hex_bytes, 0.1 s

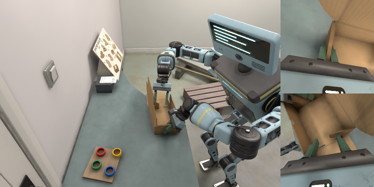R 109 813 919, -10 79 -61, -99 -1 16, 56. L 115 836 713, -62 78 -9, -13 0 99, 9. Base. Camera 864, -1 63 78, 100 2 0

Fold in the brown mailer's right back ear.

8768138657757E78A27DC800800800800800800EF0800800800
